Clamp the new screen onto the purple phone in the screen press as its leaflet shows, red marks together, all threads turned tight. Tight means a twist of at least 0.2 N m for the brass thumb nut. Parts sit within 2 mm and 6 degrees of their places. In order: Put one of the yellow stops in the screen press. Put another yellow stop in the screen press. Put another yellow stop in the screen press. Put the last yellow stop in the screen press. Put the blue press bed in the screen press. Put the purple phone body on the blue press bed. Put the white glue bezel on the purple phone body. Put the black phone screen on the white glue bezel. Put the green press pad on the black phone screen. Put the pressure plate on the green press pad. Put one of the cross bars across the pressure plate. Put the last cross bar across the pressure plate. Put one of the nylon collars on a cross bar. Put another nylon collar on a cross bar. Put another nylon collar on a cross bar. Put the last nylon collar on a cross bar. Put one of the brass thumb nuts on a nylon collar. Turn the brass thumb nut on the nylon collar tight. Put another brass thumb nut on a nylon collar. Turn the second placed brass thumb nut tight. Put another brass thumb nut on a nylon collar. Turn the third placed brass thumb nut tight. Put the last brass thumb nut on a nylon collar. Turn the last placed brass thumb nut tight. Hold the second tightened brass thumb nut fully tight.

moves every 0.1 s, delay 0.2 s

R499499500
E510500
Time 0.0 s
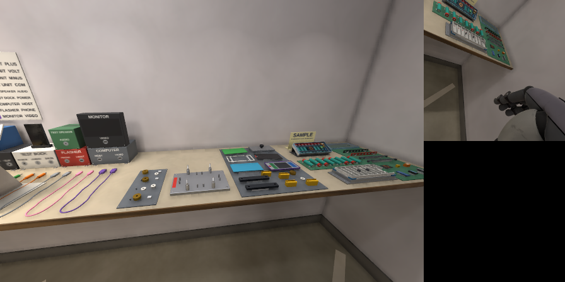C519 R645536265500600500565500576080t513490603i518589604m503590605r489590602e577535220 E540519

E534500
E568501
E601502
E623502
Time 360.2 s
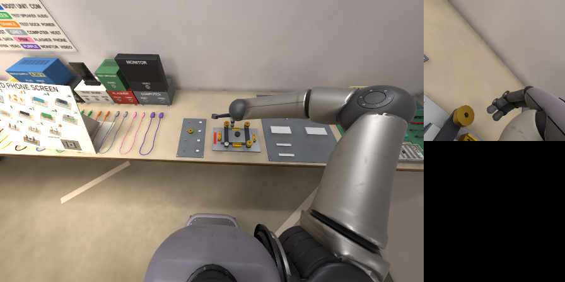C558 R521627356500600500520500598041t512512604i520566605m506566605r491534555e569544291 E502558

R431501498500492500500
R431504497500493500500
R433507497500493500500
R436512497
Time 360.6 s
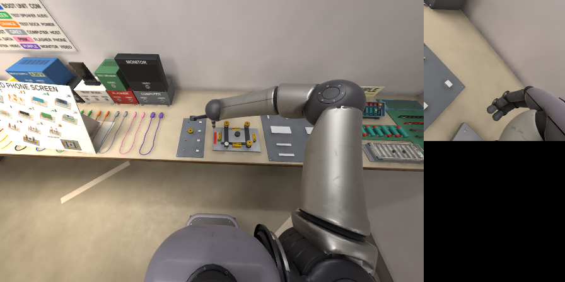C558 R500628356501600500512500599041t512512604i520566605m506566605r491534556e555546297 E502558

R441517498500496501500
R450520498
R460521498
R475515498501499500500
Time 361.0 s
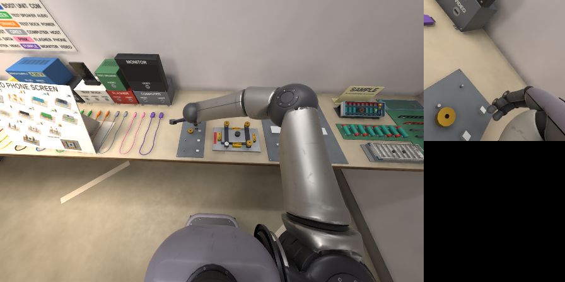C558 R480632356501600499506501600041t512512604i520566605m506566605r491534556e539551301 E502558

hold
hold
R499500499
hold
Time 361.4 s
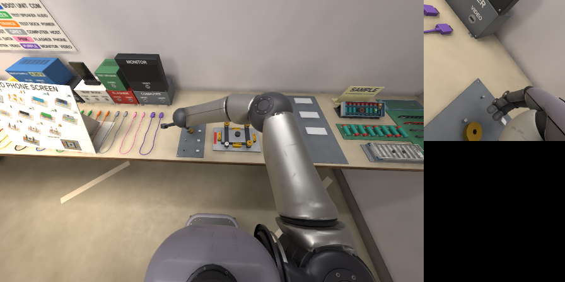C558 R472637356501600500505500600041t512512604i520566605m506566605r491534556e530556302 E502558

hold
hold
hold
R501500499
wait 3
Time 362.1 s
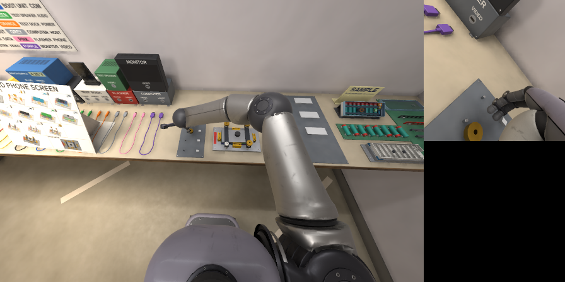C558 R472637356501600500505500600041t512512604i520566605m506566605r491534556e530556302 E502558

hold
R500503500
R500507499
R500513499
R499517499t500504500i500496500m500496500
R499517499t500505500i500495500m500495500
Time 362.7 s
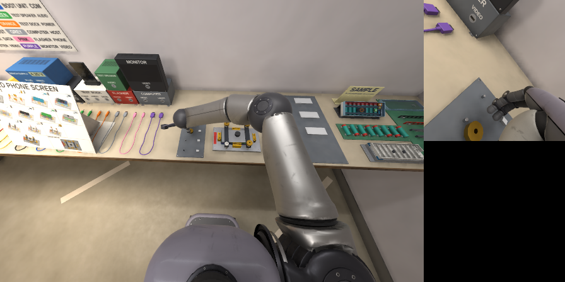C558 R472638356501600500505500600041t512512604i520566605m506566605r491534556e530557302 E502558

R499515499t500505500i500495500m500495500
R500509499t500504500i500495500m500495500
Rt500504500i500496500m500495500
Rt500504500i500496500m500495500
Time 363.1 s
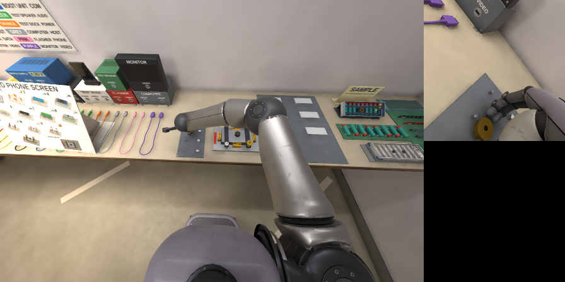C558 R472643355501600500505500600032t513516604i520562605m505561605r491534556e529560303 E502558

Rt500504500i500496500m500495500
Rt500504500i500496500m500495500
Rt500499500i500495500m500500499
Rt500504499i500499500m500498499
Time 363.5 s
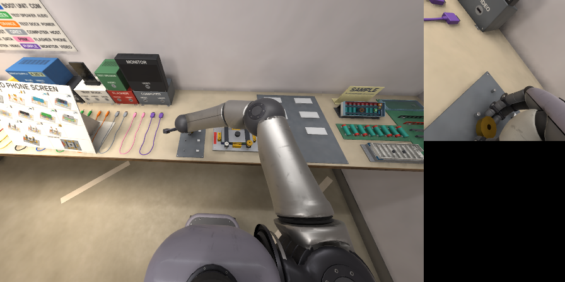C558 R472644356501600500505500600023t513520605i520557605m505556605r491534556e529561303 E502558

Rt501511497i499497499m500496498r500500498
Rt501516496i499496498m499494498
R500500500500499501500t501514497i499495498m499494498r500500497
Rt501513497i499493498m500493498
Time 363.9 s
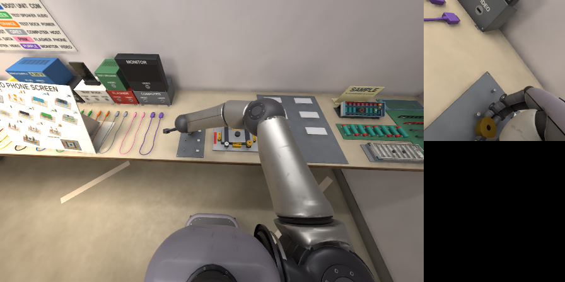C558 R472644355501600500505500600022t513521604i520555606m506555605r491534555e529561303 E502558

R500500499500500501500r500500498
Rr500500498
R499499499r500500498
hold
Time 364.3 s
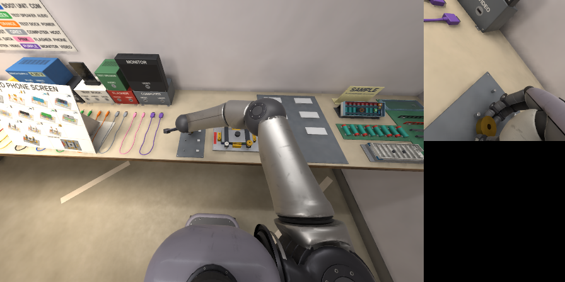C558 R472644356500600500505500600020t513522604i520556605m505555605r491534552e529561303 E502558

Rt501514496m499492497r500500498
Rr500501498
Rr500501498
R500497499t501515496i499492498r500501498
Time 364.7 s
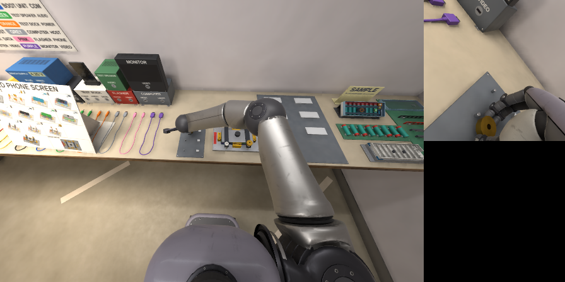C558 R472644356500600500505500600020t513522604i520556605m506555605r491534550e529561303 E502558

R500486499
R502471498500499499500
R509459494500496499500e521473497
R519455489500491499500
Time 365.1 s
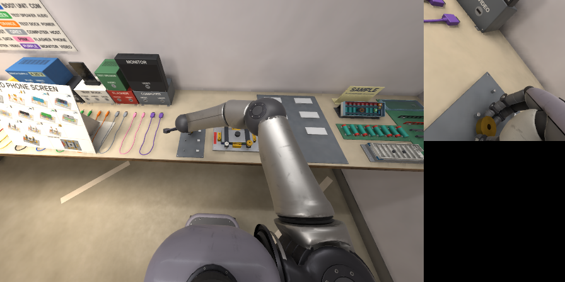C558 R472643355500600500505500600020t513522604i520555605m505554605r491535547e529560303 E502558

R532463482500486500500
R543474476500481500500
R550484472500478500500
R553490469500477500500
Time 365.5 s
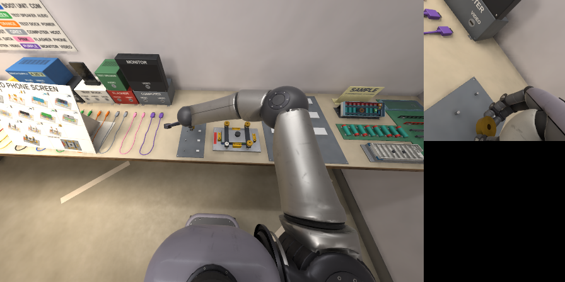C558 R477631353500600500498500600020t513522604i520555605m505554605r491535547e538551301 E502558

R554493468499477500500
R555495467499478500500
R556496467499480500500e564493466
R555499468499482500500
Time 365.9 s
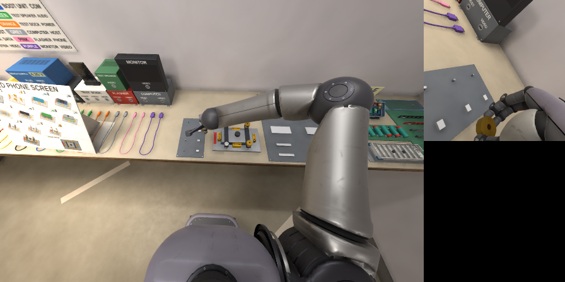C558 R493627344500600501474499596020t513522604i520555605m505554605r491535547e558543295 E502558

R546504472500485500500
R535509478500489500500
R520509486
hold
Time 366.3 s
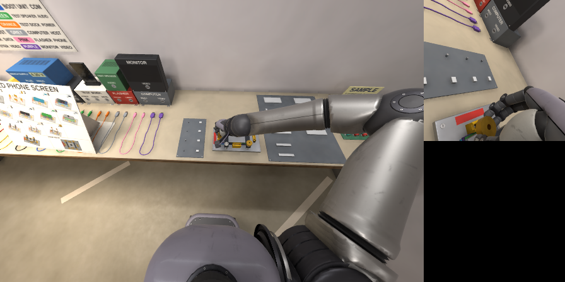C558 R510627334500600500454500589020t513522604i520555605m505554605r491535547e577542285 E502558

R502502498499499500500
Rt500515496r500501500
hold
hold
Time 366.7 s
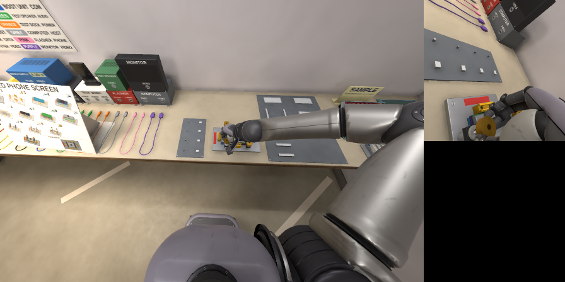C558 R515629331500600500449500586020t513522604i520555605m505554605r491535547e582543281 E502558

R500500500
R500502500
R500506500
R500509499
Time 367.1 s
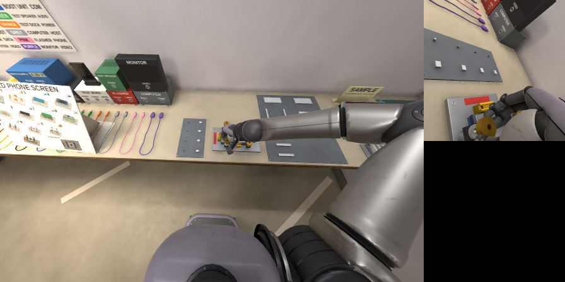C558 R516629331500600500449500586020t512522604i520555605m505554605r491536547e582543281 E502558

R499508499
hold
hold
hold
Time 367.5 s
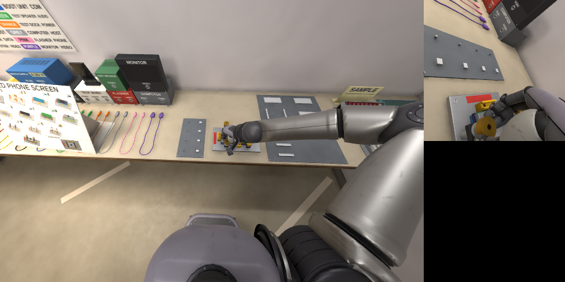C558 R516631331500600500449500586020t512522604i520555605m505554605r491536547e582545282 E502558

hold
R500501499500523499500t501516496m500491497
R500501500500545499500t501516495
R499501500500565500500
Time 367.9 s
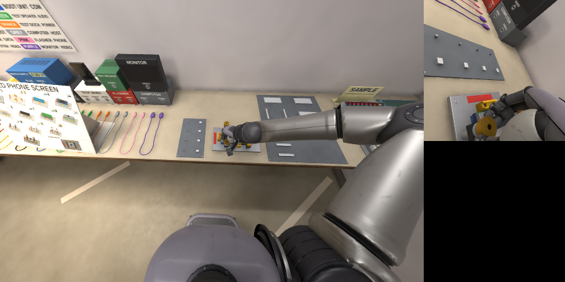C558 R516632331500600500450500586020t512523604i520555605m505554605r491536547e582545282 E502558

R499500500501572500500m500491496e464513531
R499500500501575500500
R499500499501575499500
R499500499501575499500
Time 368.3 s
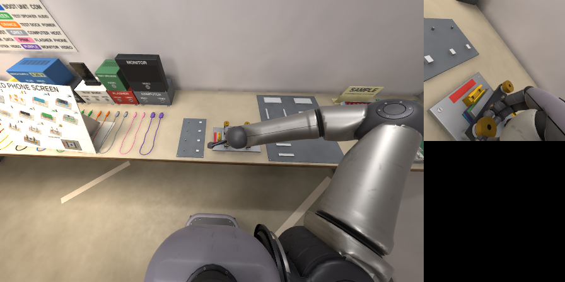C558 R516632331500600499513501599019t511522604i520555605m505554605r491536547e577548288 E502558

R499500499501568499500t502513497i499495499m500494498
R499500499500530499500t501505499i500499499m500498499e482509510
R499500499500486499500t501499500i500501500m500501500
R499500499500450499500t501498500i500503500m500502500
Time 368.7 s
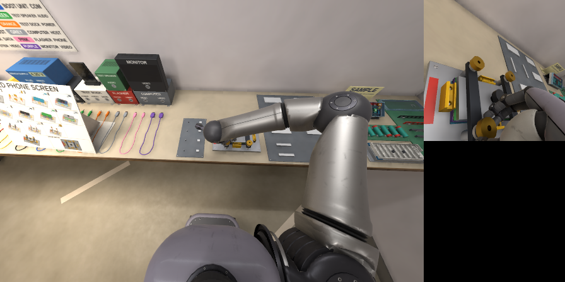C558 R516632331499600500579500562020t510521604i520554605m506554605r491536547e563552297 E502558

R500500499500433500500t501497500i500503500m500503500
R499500498500427500500t500496500i500505500m500504500e550491470
R499499498500425500500t500491499i500509500m500510500r500499504
R499499498500425500500t501493500r500498505
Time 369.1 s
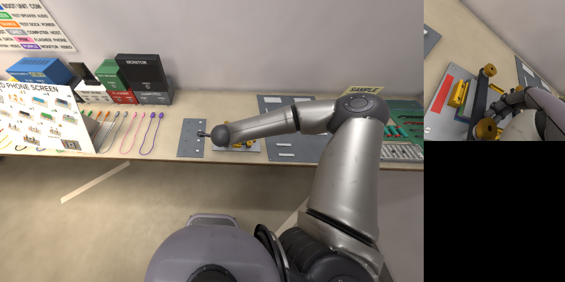C558 R516632331500600500543500590026t511518604i520557605m506557605r491536547e568551294 E502558

R498498499501428500500t501496500i500506500r500498506
R495496505501448501500t501500500r500499504e512488485
R490495511501470501500t501501500r500500503e499490497
R486495511501488501500r500500502
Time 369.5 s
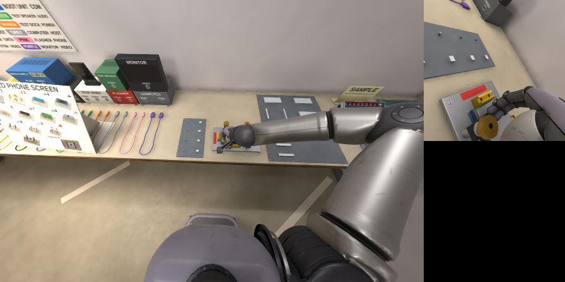C558 R516632331501600499465501594042t512511604i520566605m506566605r491534553e581548284 E502558

R483497507
R483498506
R484499508t501506500
R487499513t502509500
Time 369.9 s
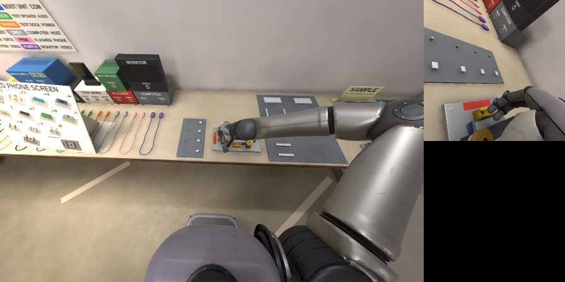C558 R512631334500600500449500586047t511506604i520566605m506566605r491534555e579545285 E502558

R493499517t501511500
R501499518t498513500
R508500516t496512500
R514500511t493508500
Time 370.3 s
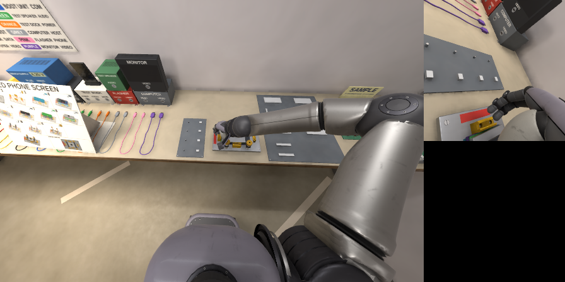C558 R509631337500600500449500586044t518509604i520566605m506566605r491534555e576545288 E502558

R516501504t493503500
R516500496t495498500
R513500490t497496500
R507499485t498494500
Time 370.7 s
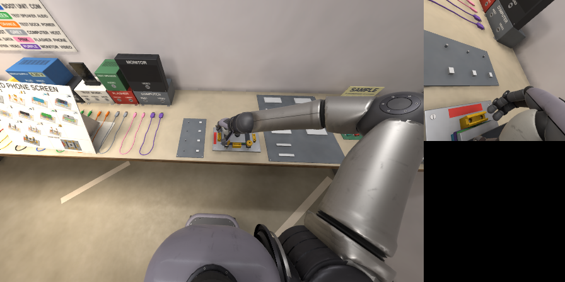C558 R513631340500600500449500586033t512520604i520566605m506566605r491534555e576544287 E502558

R501500483t500492500
R494500484t502491500
R488500486t504490501
R483499490t508492501e496505505
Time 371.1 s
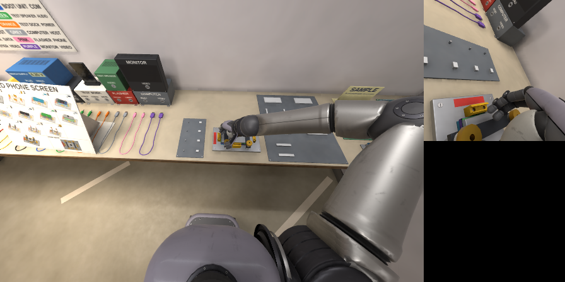C558 R515631337500600500449500586035t506518603i520566605m506566605r491534555e579544284 E502558

R480499496t510496501
R481499504t512501501
R485499512t510506501
R492499516t506509500
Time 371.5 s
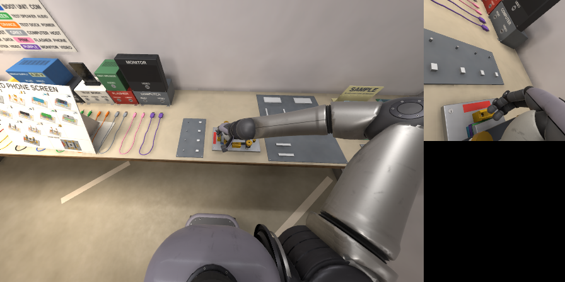C558 R511631334500600500449500586050t510503604i520566605m506566605r491534555e578545285 E502558

R500499517t502511500
R508500514t498509500
R513500510t496507500
R516500504t494504500
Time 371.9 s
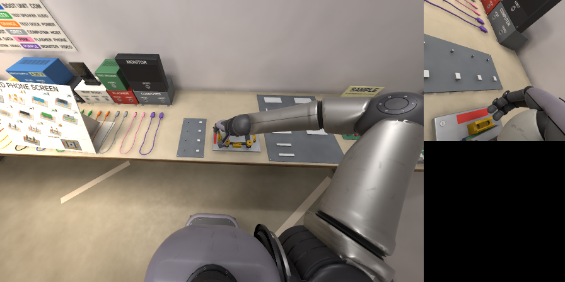C558 R509631339500600500449500586043t521511604i520566605m506566605r491534555e575545288 E502558

R517500498t492500500
R514501491t490495500
R510501485t489491501
R503501482t491487501
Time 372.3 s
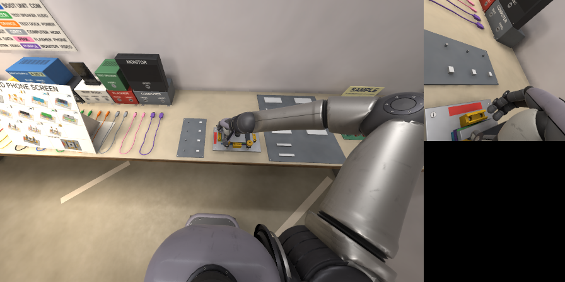C558 R514631340500600500449500586031t518523603i520566605m506566605r491534555e577544286 E502558

R496501481t496484502e508506497
R488501485t500484501e502507502
R483500490t505488501
R481500498t508493501
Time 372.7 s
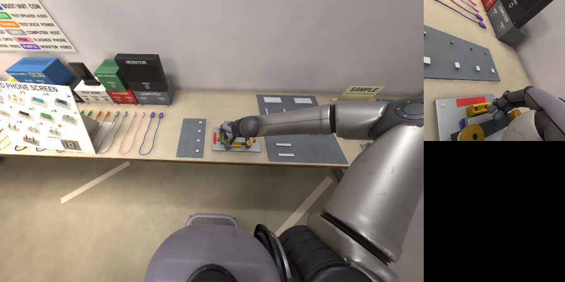C558 R515631336500600500449500586040t504514604i520566605m506566605r491534555e579544284 E502558

R483499505t510499501
R487499511t510504501
R492499515t508509501
R499499516t504513500
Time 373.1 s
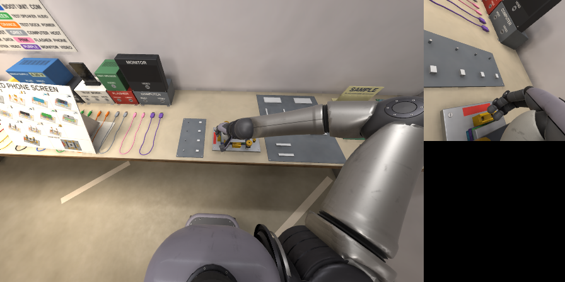C558 R510632335500600500449500586054t510499604i520566605m506566605r491534555e578546286 E502558

R506500516t500515500
R512500512t496515500
R516500506t494512500
R518500499t491508500
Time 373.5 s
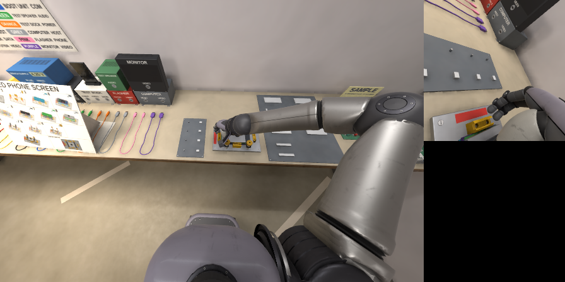C558 R510631339500600500449500586046t524507604i520566605m506566605r491534555e576545288 E502558

R516501492t490501500
R510501486t488496500
R503501482t488490501
R496501482t491485502e507506497
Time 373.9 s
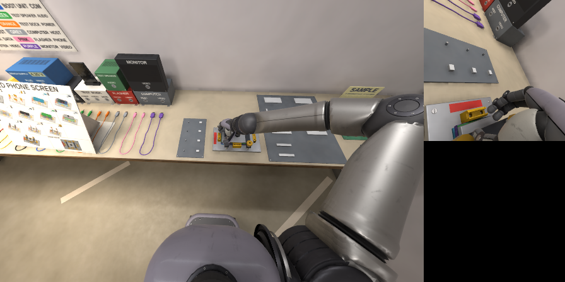C558 R514631339500600500449500586028t517526602i520566605m506566605r491534555e578544285 E502558

R489501484t496482502e503506501
R484501490t502482502e497506505
R481500496t507486502
R482499504t512493502
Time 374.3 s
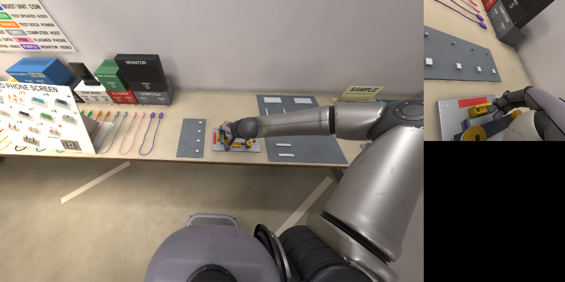C558 R514632335500600500449500586039t500515603i520566605m506566605r491534555e579545284 E502558

R485499510t514500502
R491499514t513508501
R498500517t509513501
R506500516t503516500
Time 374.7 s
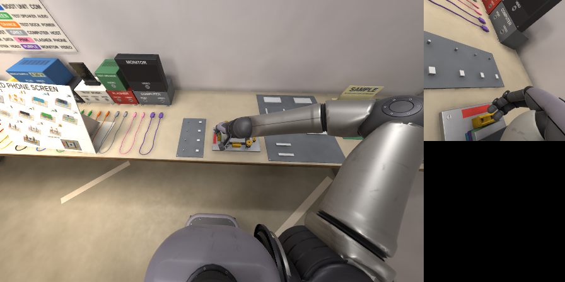C558 R509631336500600500449500586057t511497604i520566605m506566605r491534555e577546287 E502558

R512500512t498516500
R516500505t496514500
R517500500t492511500
R516500493t489505500
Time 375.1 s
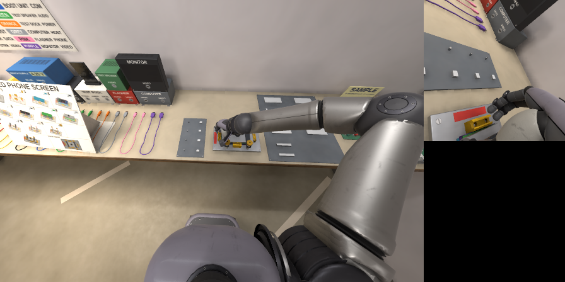C558 R511631340500600500449500586043t527510604i520566605m506566605r491534555e576545288 E502558

R511500487t487498501
R504501483t487491501
R498501483t486485502
R496500485t489479503
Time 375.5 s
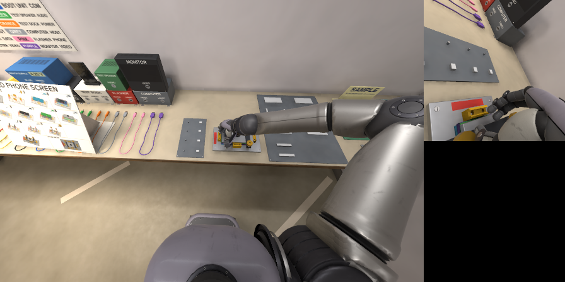C558 R515631338500600500449500586023t518530601i520566605m506566605r491534555e579544284 E502558

Rt494474503
Rt500472503
Rt505477501
Rt509489501
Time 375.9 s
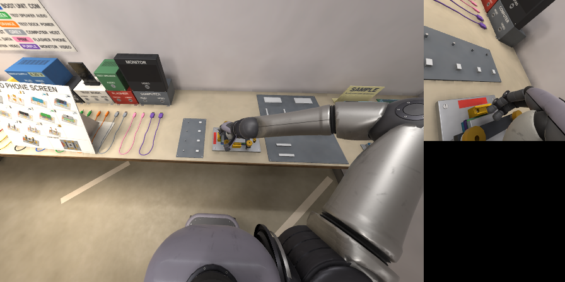C558 R514631335500600500449500586037t500516603i520566605m506566605r491534555e580545284 E502558

Rt508504501
R499500500t506510501
Rt503510500
Rt502507500
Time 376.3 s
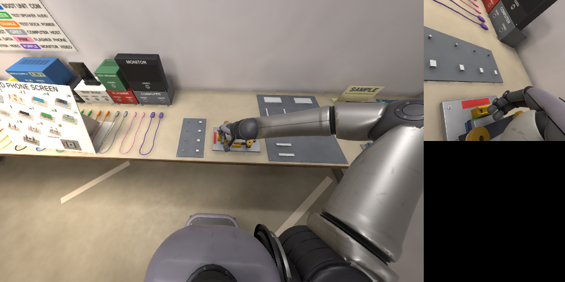C558 R514631334500600500449500586050t510504604i520566605m506566605r491534555e580545284 E502558

Rt502507500
R493500499t502507500
R488500499t503508500e495504506
R484500502t503509500e491504509
R483500506t504510500e489503510
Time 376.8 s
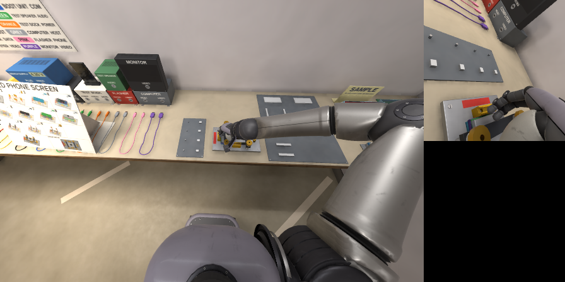C558 R514632334500600500449500586046t511507604i520566605m506566605r491534555e580545284 E502558

R486500512t503512500e489502509
R492500516t501513499
R499500517t498511499
R505499515t496506499
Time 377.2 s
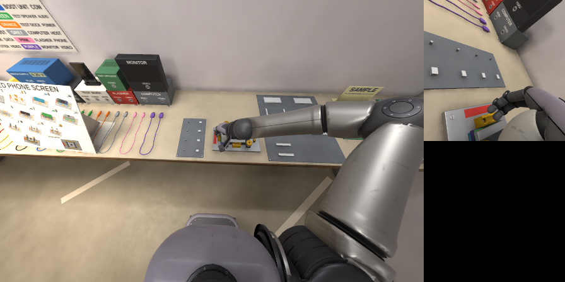C558 R509632335500600500449500586044t516509605i520566605m506566605r491534555e577546287 E502558

R510499510t496501500
R512499505t497497500
R514500500t499494501
R513500494t499492501
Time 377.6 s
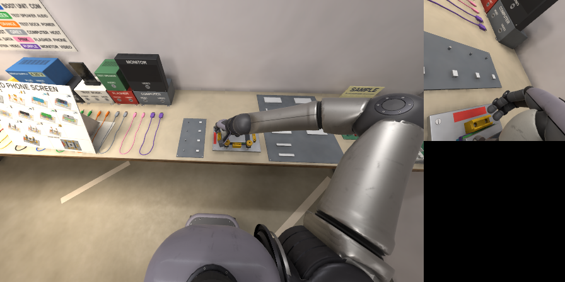C558 R510632340500600500449500586034t513520604i520566605m506566605r491534555e575546288 E502558

R510500489t500491501
R507500485t499488501
R501501482t500486501
R496501480t502491501i500496500m500497500
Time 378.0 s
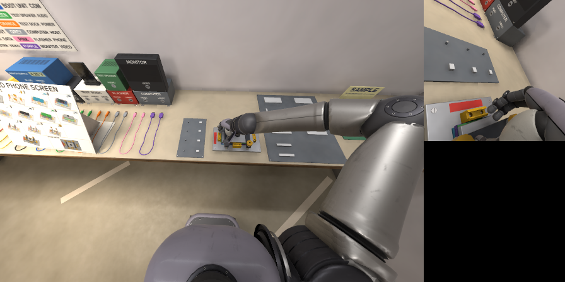C558 R514632339500600500449500586032t512521604i520566605m506566605r491534555e578545285 E502558

R497502477t504498500i500499500m500499500
R501503476t507503500i500497500m499497500r500500498
R502502479t509491502r500500501
Rt511484504r500500501
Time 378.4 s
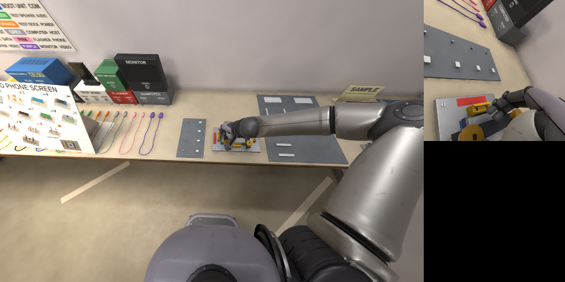C558 R515632335500600501449500586028t504524602i520564605m506564605r491534555e580545283 E502558

Rt512478505r500500501
Rt514475505
Rt509490501
Rt500502500
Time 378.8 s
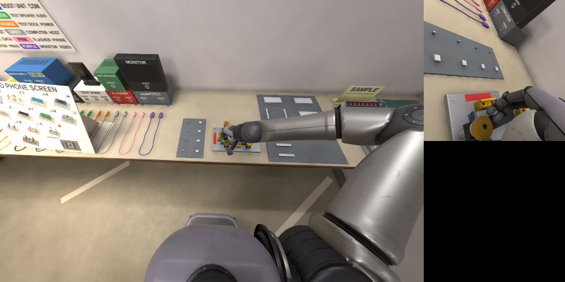C558 R516632331500600500449500586031t508519604i520563605m505563605r491534556e583546281 E502558

Rt497506499
hold
Rt498506500i500496501m501496501
Ri500496500
